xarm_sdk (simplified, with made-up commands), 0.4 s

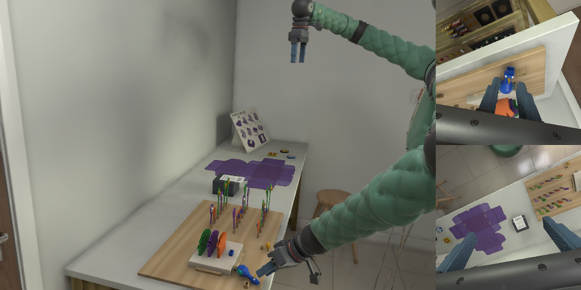R 633 -107 664, 0 0 -100, 0 100 0, 110. L 488 528 60, 66 4 -75, 31 90 31, 28. Camera 198 1366 688, 46 -84 -26, -87 -49 3
right.set_servo_cartesian([632.7, -107.3, 663.5, -179.9, -0.1, 180.0])
right.set_gripper_position(850)
left.set_servo_cartesian([488.4, 527.8, 60.5, 157.4, 35.7, 147.6])
left.set_gripper_position(216)

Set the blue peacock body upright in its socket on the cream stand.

right.set_servo_cartesian([632.9, -107.4, 663.4, -180.0, -0.1, 180.0])
left.set_servo_cartesian([498.9, 527.8, 51.0, 158.0, 38.6, 150.3])
